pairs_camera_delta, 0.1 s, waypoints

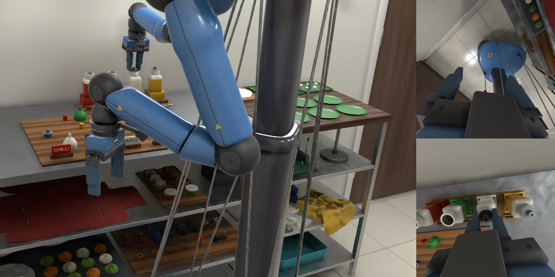R -297 -287 2034, -16 85 51, 85 -14 50, 28. L -240 99 1198, -7 92 38, 34 -33 88, 94. Base. Camera 673, 7 -92 -38

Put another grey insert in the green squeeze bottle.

R: rotation rx=-0.3 ry=+0.4 rz=+0.0 | L: position x=+0 y=+0 z=+0 | base forward=+0 left=+0 turn_left=+0.1
